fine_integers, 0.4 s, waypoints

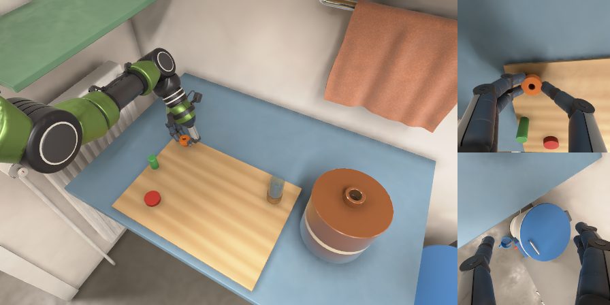R 667 -323 99, 42 25 -87, 91 -13 40, 126, tips 0 -75 146, 12 74 147, -12 74 147. L 548 412 38, -1 4 -100, 18 -98 -4, 23, tips 0 19 143, 12 -21 146, -12 -21 146. Camera 294 -114 696, 38 48 -79, 77 -64 -2
66706,-32298,9855,21576,19956,7486,12610,0,-7490,14557,1152,7368,14672,-1151,7368,14672,54760,41195,3788,-30878,-2754,140,2298,0,1886,14347,1151,-2098,14610,-1152,-2146,14639

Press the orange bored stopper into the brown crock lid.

66679,-32293,9865,21579,19958,7499,12610,0,-7483,14560,1152,7360,14675,-1152,7360,14675,55390,38793,6975,-30937,-45,-75,827,0,-965,12860,1152,513,13491,-1152,658,13440
